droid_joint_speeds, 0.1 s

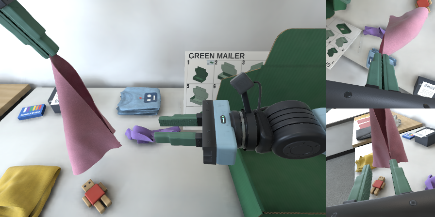R joints 121 53 -94 133 84 -8 4, 417 -1 1042, 18 96 -20, 98 -18 0, 31. L joints 134 45 -58 102 111 -103 -108, 465 183 1180, 18 -36 -91, -5 93 -38, 1. Torso joints 366. Base. Head 0 41. Camera 213 0 1275, 75 0 -66, 0 -100 0

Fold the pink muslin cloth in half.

[0.00, -0.01, -0.01, -0.01, 0.02, 0.00, -0.02, 0.72, -0.01, 0.00, 0.00, -0.01, -0.01, 0.00, -0.02, 1.00, 0.000, 0.000, 0.000, 0.00, 0.00, 0.00]
